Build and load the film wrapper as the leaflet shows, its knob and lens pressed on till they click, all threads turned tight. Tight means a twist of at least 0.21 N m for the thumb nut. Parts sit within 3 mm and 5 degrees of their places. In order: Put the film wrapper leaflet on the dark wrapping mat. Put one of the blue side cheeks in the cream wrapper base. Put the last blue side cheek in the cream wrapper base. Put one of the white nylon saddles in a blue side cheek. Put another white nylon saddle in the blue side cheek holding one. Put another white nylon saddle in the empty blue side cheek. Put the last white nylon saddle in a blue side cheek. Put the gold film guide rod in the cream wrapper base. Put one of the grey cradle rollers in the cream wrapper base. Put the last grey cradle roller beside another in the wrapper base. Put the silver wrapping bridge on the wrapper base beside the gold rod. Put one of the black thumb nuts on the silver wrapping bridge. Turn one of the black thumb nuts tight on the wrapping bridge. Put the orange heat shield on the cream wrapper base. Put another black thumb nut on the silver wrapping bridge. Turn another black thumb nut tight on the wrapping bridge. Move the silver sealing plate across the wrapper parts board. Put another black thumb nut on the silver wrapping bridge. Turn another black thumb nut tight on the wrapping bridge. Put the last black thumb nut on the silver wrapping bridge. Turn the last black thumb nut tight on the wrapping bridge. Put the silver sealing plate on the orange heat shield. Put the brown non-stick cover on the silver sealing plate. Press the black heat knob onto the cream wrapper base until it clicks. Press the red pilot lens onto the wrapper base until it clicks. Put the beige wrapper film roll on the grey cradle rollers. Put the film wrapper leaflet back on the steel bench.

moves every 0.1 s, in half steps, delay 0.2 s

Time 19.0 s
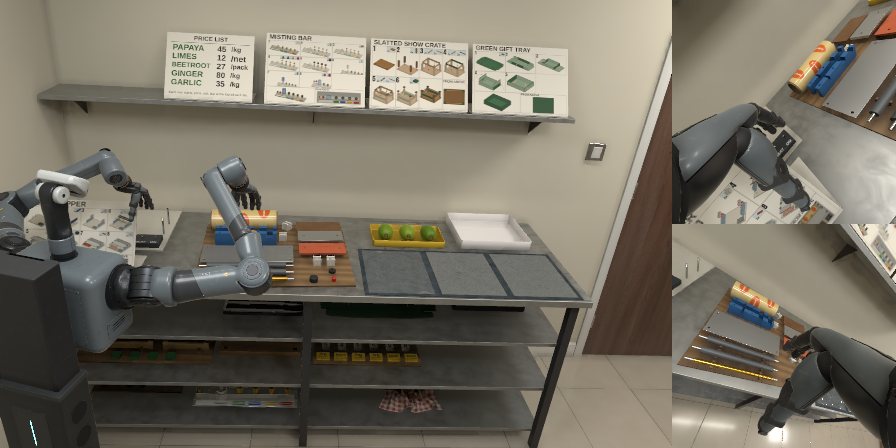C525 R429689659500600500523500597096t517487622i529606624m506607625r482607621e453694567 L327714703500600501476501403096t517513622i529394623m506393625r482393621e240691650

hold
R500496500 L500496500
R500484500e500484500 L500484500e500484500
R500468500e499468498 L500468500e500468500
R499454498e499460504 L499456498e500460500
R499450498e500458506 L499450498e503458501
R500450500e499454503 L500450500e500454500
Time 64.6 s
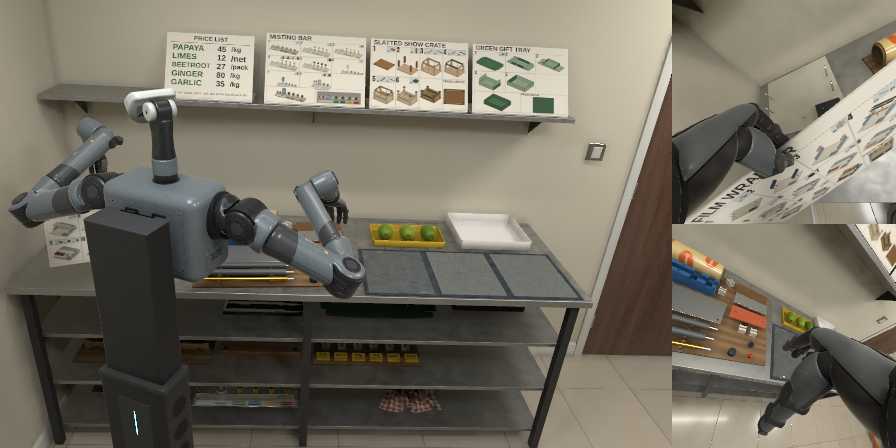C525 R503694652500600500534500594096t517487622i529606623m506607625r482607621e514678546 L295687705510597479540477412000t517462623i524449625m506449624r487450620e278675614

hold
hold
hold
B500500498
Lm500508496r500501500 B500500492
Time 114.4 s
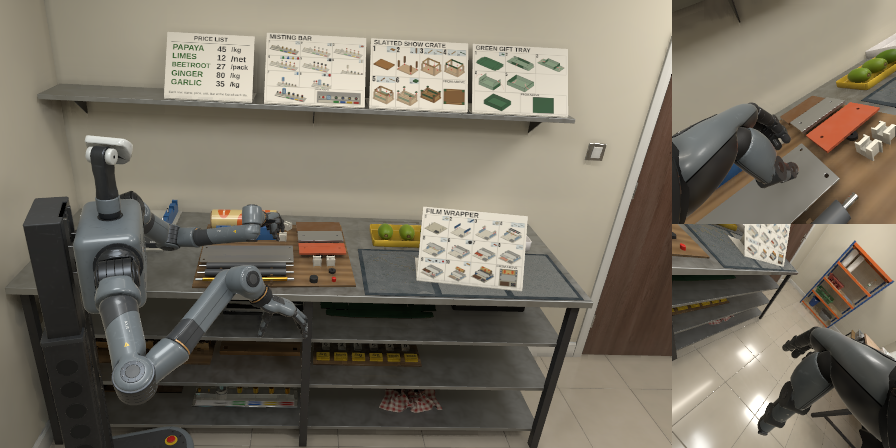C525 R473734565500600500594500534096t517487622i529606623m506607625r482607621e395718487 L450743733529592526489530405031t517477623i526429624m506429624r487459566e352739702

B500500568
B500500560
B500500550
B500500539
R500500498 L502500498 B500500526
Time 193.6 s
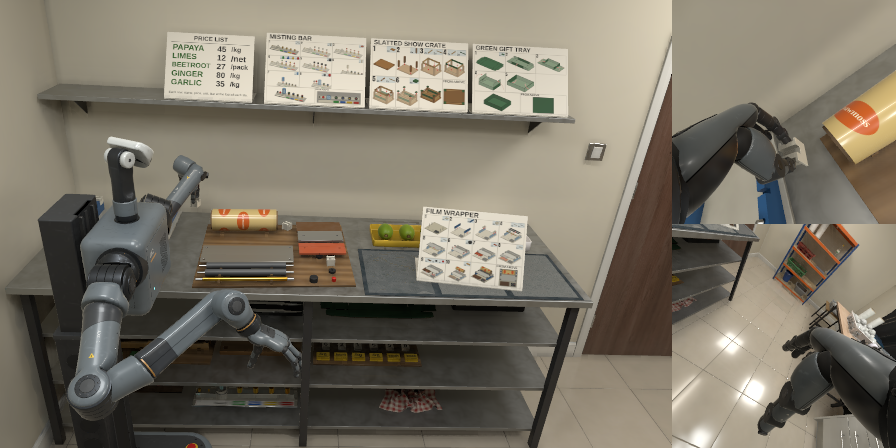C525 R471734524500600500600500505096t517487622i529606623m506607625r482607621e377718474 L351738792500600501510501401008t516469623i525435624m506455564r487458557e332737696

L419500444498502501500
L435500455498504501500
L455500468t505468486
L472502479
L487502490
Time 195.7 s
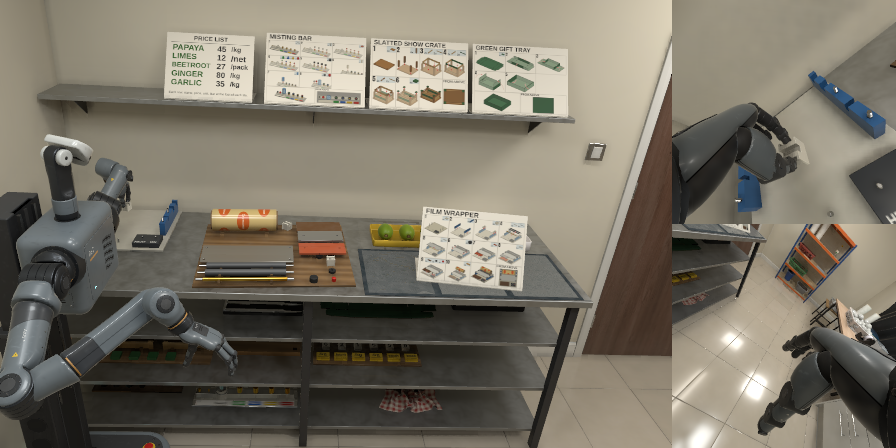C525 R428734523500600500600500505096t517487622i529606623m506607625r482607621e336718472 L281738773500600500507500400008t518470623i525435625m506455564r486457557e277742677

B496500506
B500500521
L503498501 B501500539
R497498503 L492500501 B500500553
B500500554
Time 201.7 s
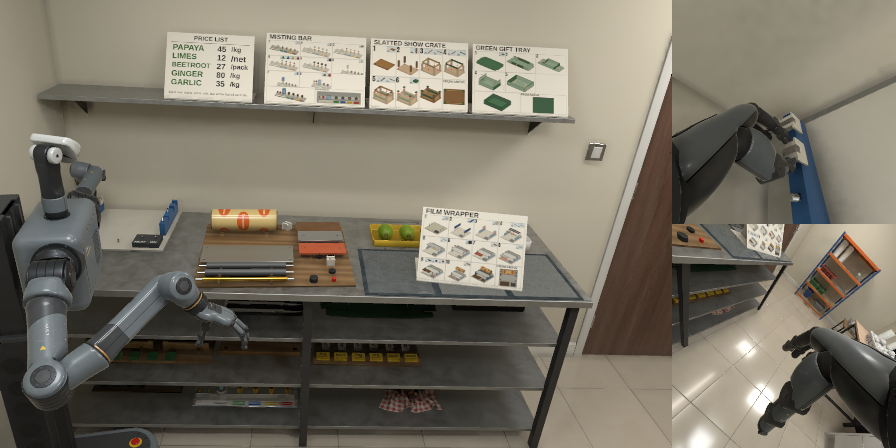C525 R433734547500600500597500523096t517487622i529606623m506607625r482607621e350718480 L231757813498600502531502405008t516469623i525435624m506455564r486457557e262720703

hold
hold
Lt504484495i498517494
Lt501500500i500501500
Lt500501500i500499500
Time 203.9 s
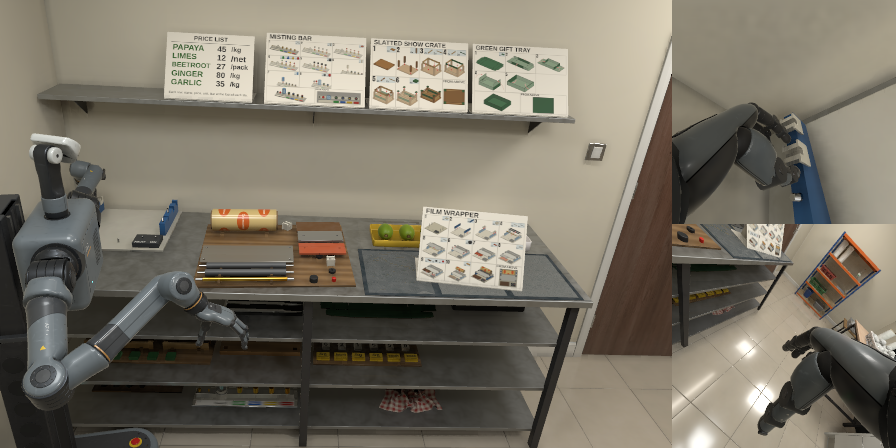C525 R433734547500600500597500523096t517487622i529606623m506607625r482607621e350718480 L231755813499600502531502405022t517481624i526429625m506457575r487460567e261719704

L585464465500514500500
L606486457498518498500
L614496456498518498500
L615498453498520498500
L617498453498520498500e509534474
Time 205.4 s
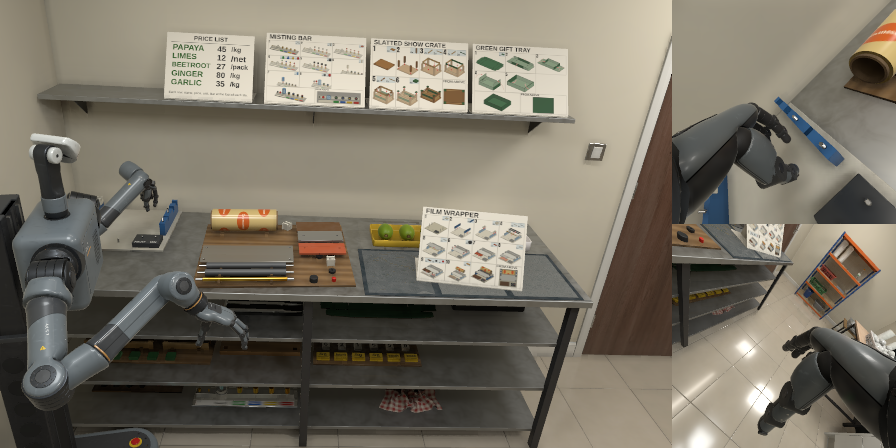C525 R433734547500600500597500523096t517487622i529606623m506607625r482607621e350718480 L312743779500600501486501401020t517479624i526429625m506457575r487460567e270743688

L561498476498510500500e512500510
L540498484500508500500
L522498490
hold
hold
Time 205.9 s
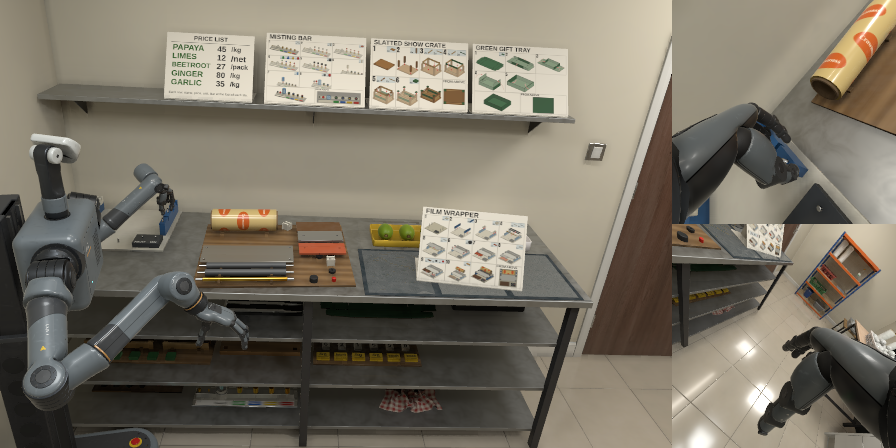C525 R433734547500600500597500523096t517487622i529606623m506607625r482607621e350718480 L329742771499600501476500403020t517479624i526429625m506457575r487460567e275744690

hold
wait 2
Le475484507
Le451466511
L500500500e445456513
Le447454512
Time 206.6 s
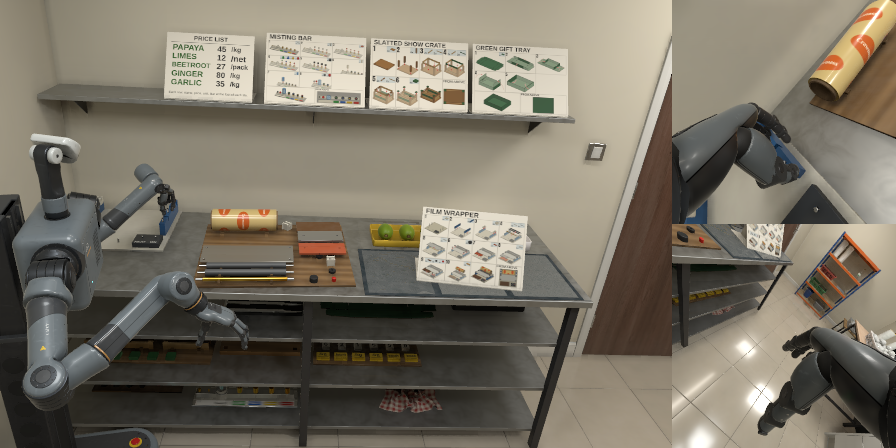C525 R433734547500600500597500523096t517487622i529606623m506607625r482607621e350718480 L330742771500600500476500403020t517479624i526429625m506457575r487460567e274743691

Le463466509
hold
hold
hold
hold
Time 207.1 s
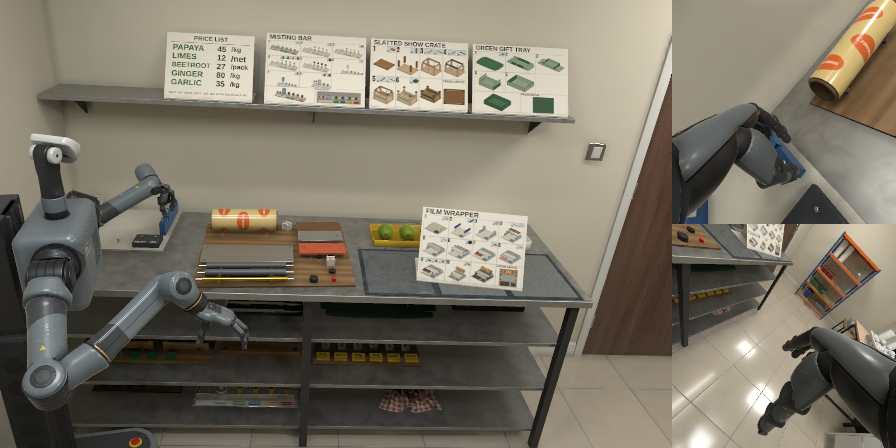C525 R433734547500600500597500523096t517487622i529606623m506607625r482607621e350718480 L330742771500600500476500403020t517479624i526429625m506457575r487460567e263734693

hold
B500500494
B500500479
R500500498 L502500500 B500500460
L503500497 B500500447
B500500447
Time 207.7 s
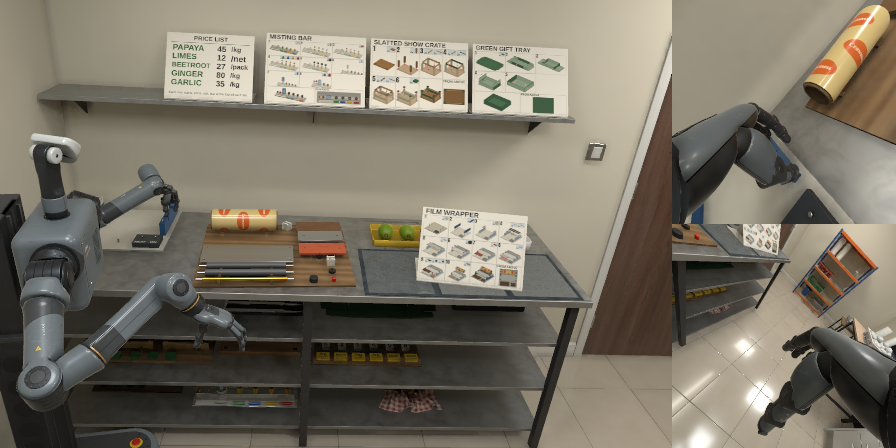C525 R431734542500600499598500520096t517487622i529606623m506607625r482607621e348718478 L336742770500600500472500404020t517479624i526429625m506457575r487460567e265734694

L501498498 B500500459
B500500478
L497502503 B503500495
L495502504 B512500503
B524500503
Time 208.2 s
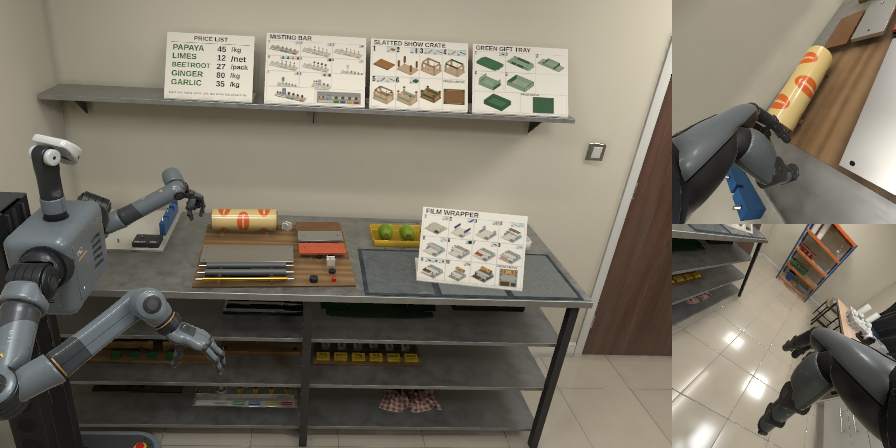C525 R422734522500600500600500505096t517487622i529606623m506607625r482607621e328718472 L363742761500600501459500409020t517479624i526429625m506457575r487460567e282734698

R509504501 B536500501
B545500500
B554500500
B560500500
B564500500
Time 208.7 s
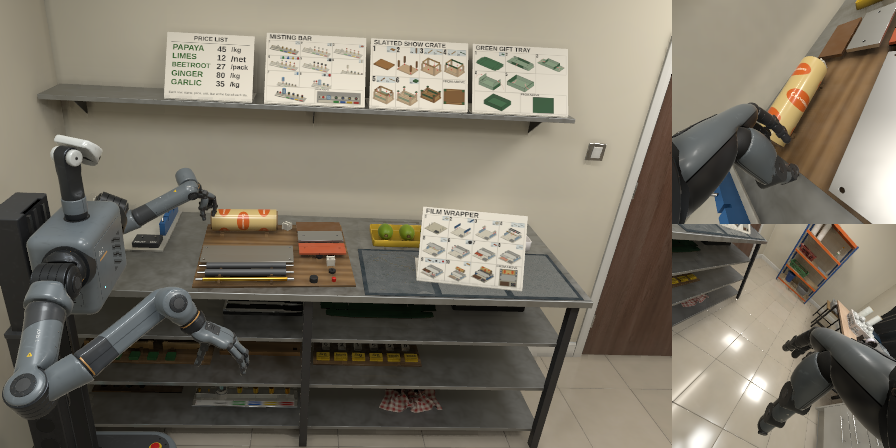C525 R440734525500600500600500506096t517487622i529606623m506607625r482607621e344718473 L379742763500600500459500409020t517479624i526429625m506457575r487460567e296734698

B565500501
B564500501
B561500501
B556500500
B548500500
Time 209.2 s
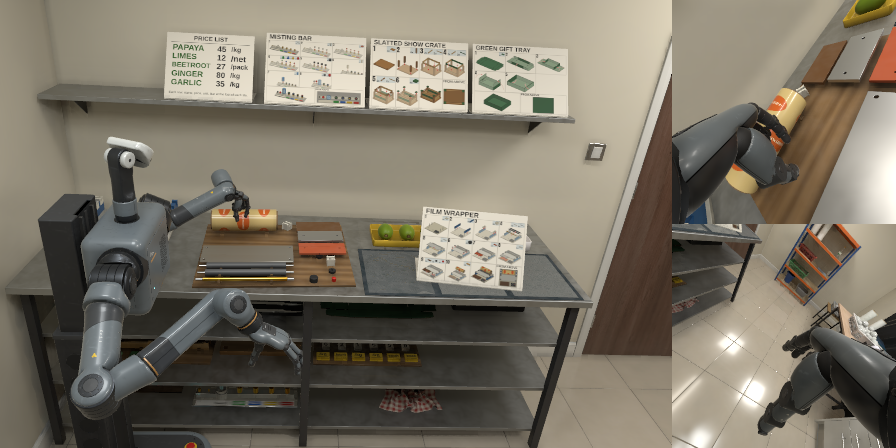C525 R475734527500600500600500506096t517487622i529606623m506607625r482607621e378718475 L413742765500600500459500409020t517479624i526429625m506457575r487460567e330734700

B539500500
B528500501
B516500500
hold
hold
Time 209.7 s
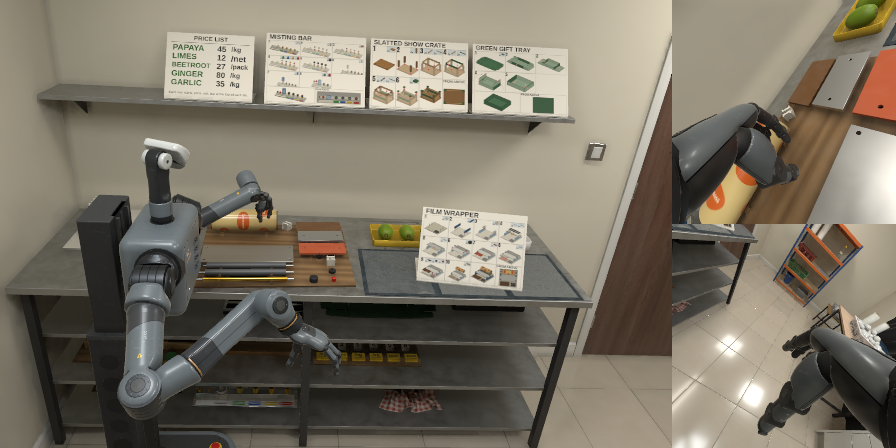C525 R497734528500600500600500506096t517487622i529606623m506607625r482607621e402718476 L435743767500600500460500409020t517479624i526429625m506457575r487460567e354734702

hold
hold
hold
hold
hold
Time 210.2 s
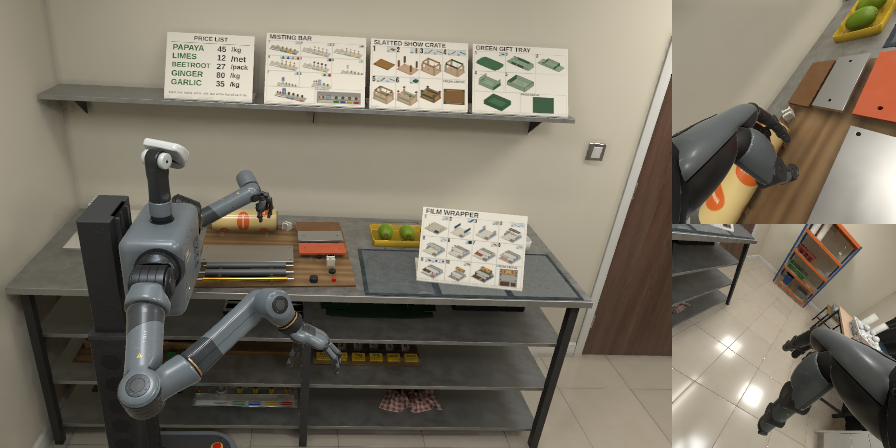C525 R497734528500600500600500506096t517487622i529606623m506607625r482607621e404718476 L435742767500600500459500409020t517479624i526429625m506457575r487460567e355734702

hold
L506500515
L515500535
L526500556
L533500575
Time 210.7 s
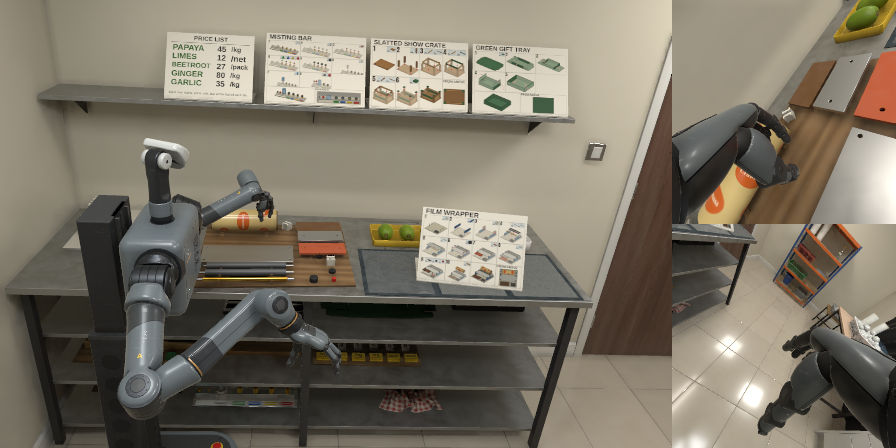C525 R497734528500600500600500506096t517487622i529606623m506607625r482607621e404718476 L436742769500600500459500409020t517479624i526429625m506457575r487460567e356734702

L536500589
L539500596
L543498601
L543502601
L541516596
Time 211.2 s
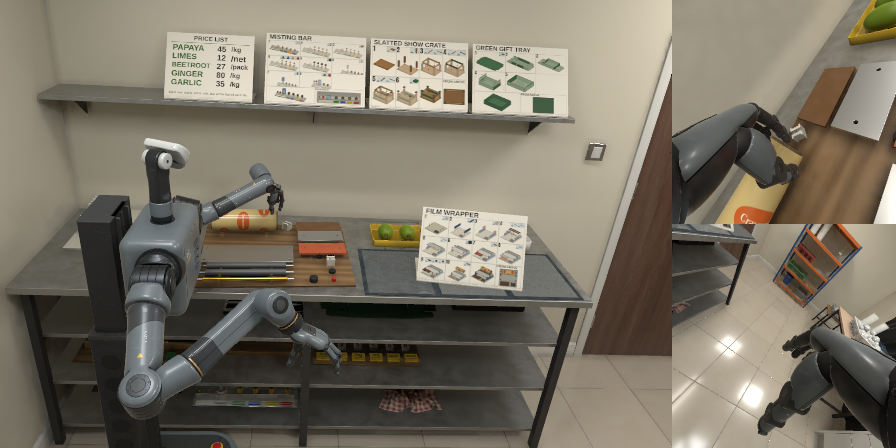C525 R497734528500600500600500506096t517487622i529606623m506607625r482607621e403718476 L445743791499600499459499409019t517479624i526429625m506457575r487460567e369727712

L535534587
L522552558
L511564528
L502556510
L501536502
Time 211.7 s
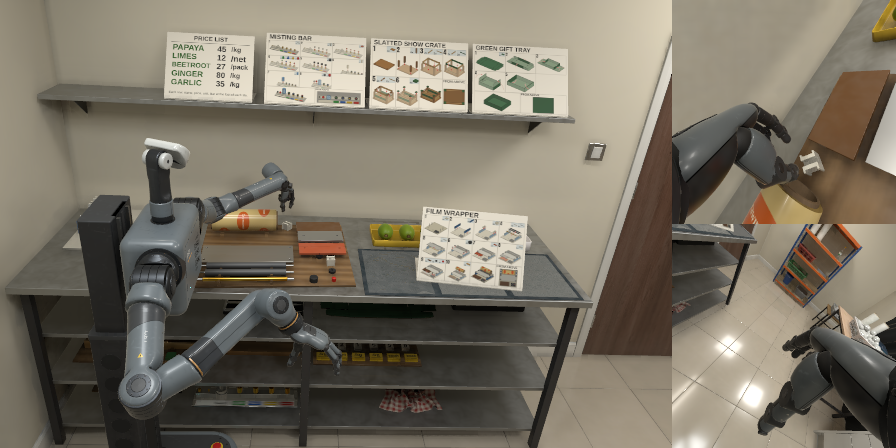C525 R497734528500600500600500506096t517487622i529606623m506607625r482607621e403718476 L455751812499600499459499409019t517479624i526429625m506457575r487460567e389717720

L500518500
L500506500
hold
hold
hold
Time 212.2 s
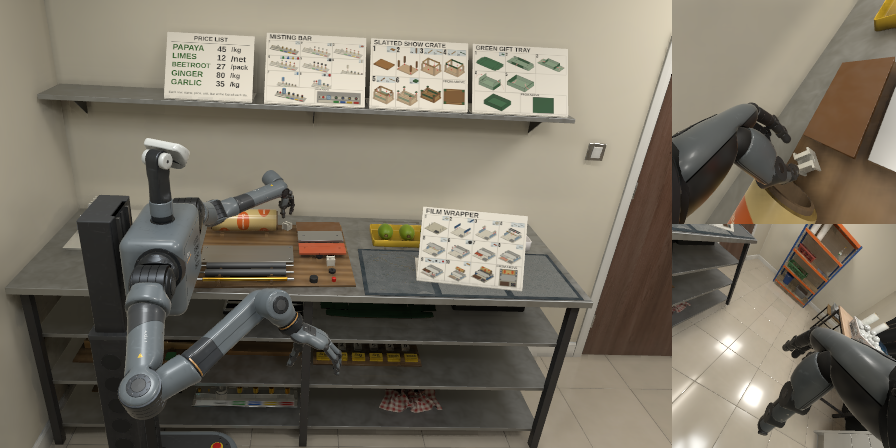C525 R497734528500600500600500506096t517487622i529606623m506607625r482607621e404718476 L455758813500600500459500409019t517479624i526429625m506457575r487460567e391719718

L501514497
L501530497499502498500
L502540499
L502542499
L500536500
L500526500502500499500
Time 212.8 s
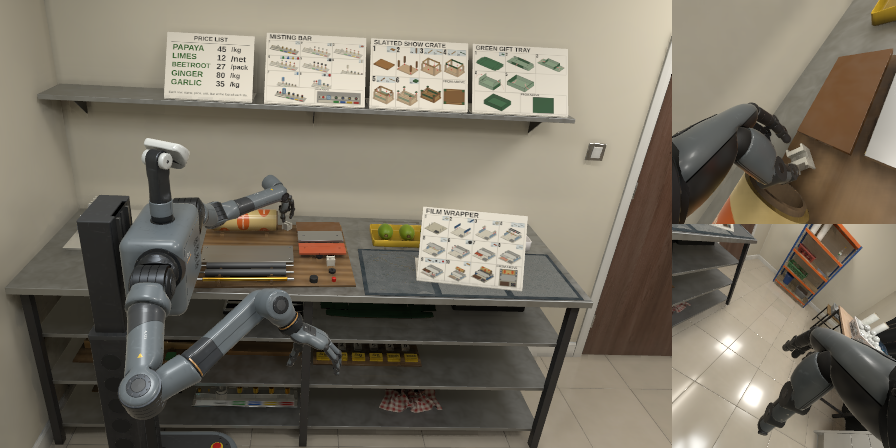C525 R497734528500600500600500506096t517487622i529606623m506607625r482607621e404718476 L455765812501600500458500409019t517479624i526429625m506457575r487460567e391721717

L499514498
hold
hold
hold
hold
hold
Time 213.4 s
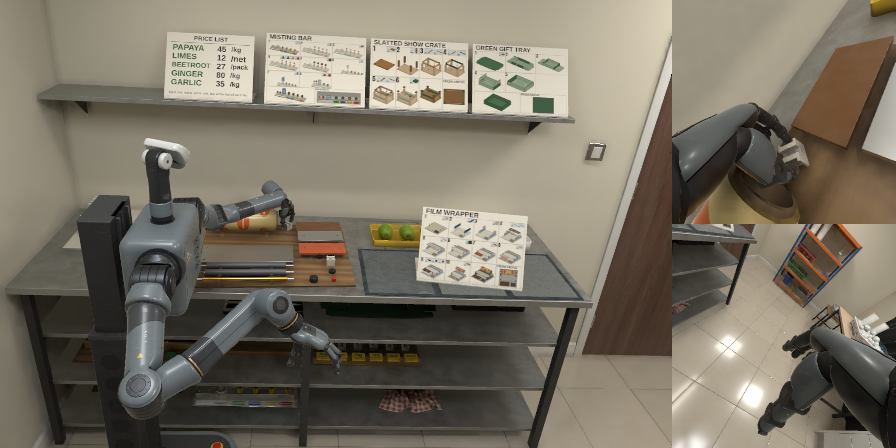C525 R497734528500600500600500506096t517487622i529606623m506607625r482607621e404718476 L455770812501600501458501409019t517479624i526429625m506457575r487460567e392723716

hold
L498500501
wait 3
Lt500495500i500505500
hold
Li500505500
Lt500496500i500505500
Lt500496500i500505500
Lt499500500i500502500
Lt501488497i499512496m500500498r500500499
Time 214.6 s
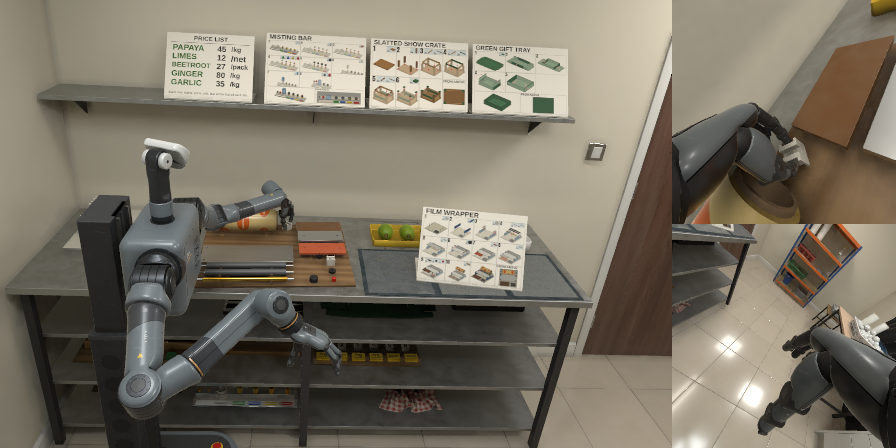C525 R497734528500600500600500506096t517487622i529606623m506607625r482607621e404718476 L455770812501600501458501409012t517474624i525434625m506457575r487460567e392723716

Lt502476492i498524490m500500497r500500497
Lt504467487i497531485
Lm500500497r500500497
Lt507468487i497531484m500500497r500500497
Lt509469487m500500497r500500497
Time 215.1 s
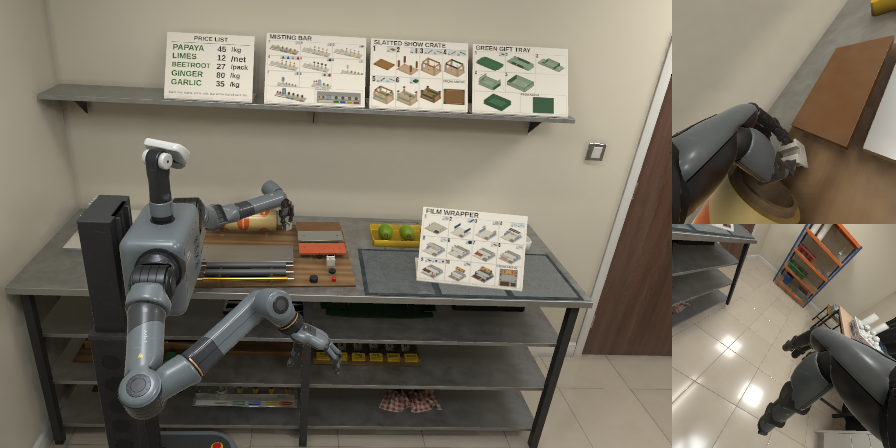C525 R497734528500600500600500506096t517487622i529606623m506607625r482607621e404718476 L455770812501600501458501409008t514471623i525437625m506457573r487459564e392723716

Lt511469488m500500497r500500497
hold
Li497532484m500500497r500499497
L500490500
L500474500m500500497r500499498
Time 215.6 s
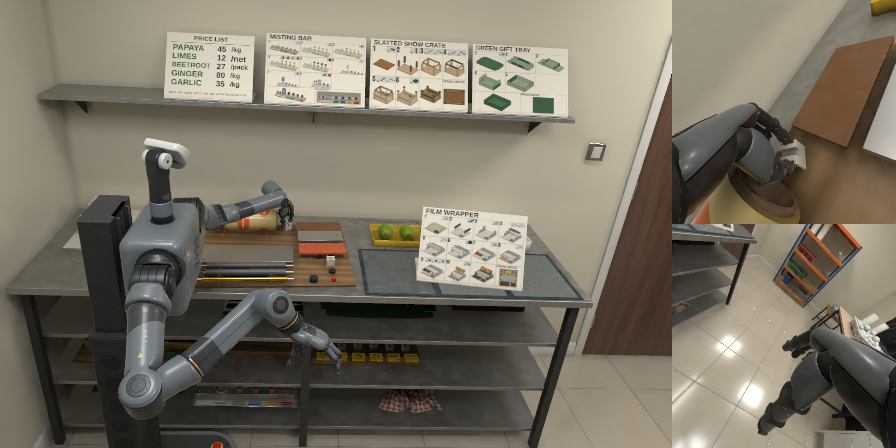C525 R497734528500600500600500506096t517487622i529606623m506607625r482607621e404718476 L455770812501600501458501409007t513471623i525437625m506456568r487459560e392723716

L500450500e487482511
L499428498t511469487m500499498r500499498
L499410496
L493400492
L476406477498496501500
